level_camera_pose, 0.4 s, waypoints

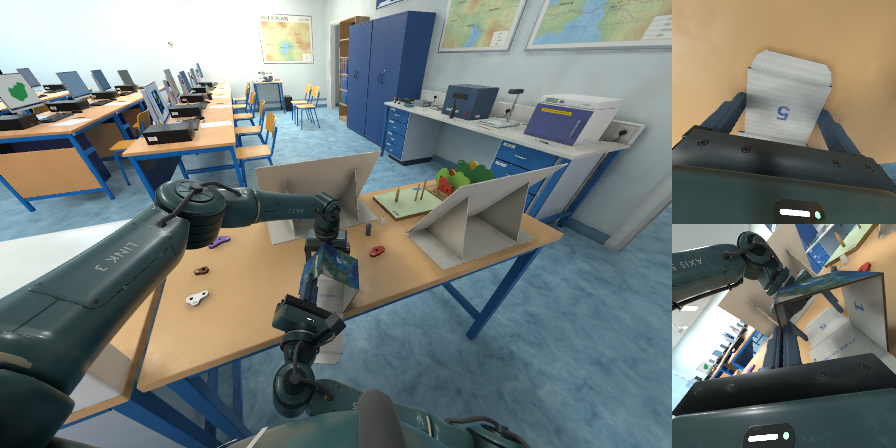R -57 409 334, 4 -1 100, 82 57 -3, 2. L -25 510 478, 0 100 0, 100 0 -5, 99. Base. Camera 522, 0 60 80, 100 0 0
R486602334504499600582557497002 L494628370500600500600500495099 B500500500

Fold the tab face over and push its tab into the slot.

R483609333503500600598518497000 L494629369500600500600500495093
